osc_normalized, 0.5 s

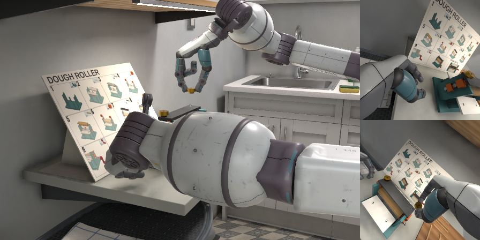R 714 170 1080, 2 0 -100, 94 33 2, 8, tips 21 38 152, 24 78 154, 9 55 79. L 700 467 923, -7 -86 -50, -95 -9 29, 24, tips 22 -36 153, 30 -80 155, 6 -80 155. Base. Camera 232 1228 1249, 43 -87 -23, -90 -44 0

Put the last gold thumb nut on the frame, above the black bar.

[-0.003, 0.035, -0.115, 0.000, 0.000, 0.000, 1.00, 0.000, 0.000, 0.000, 0.000, 0.000, 0.000, 0.000, 0.000, 0.000, 0.000, 0.000, 0.000, 0.000, 0.000, 0.000, 0.60, 0.000, 0.000, 0.000, 0.000, 0.000, 0.000, 0.000, 0.000, 0.000, 0.000, 0.000, 0.000]
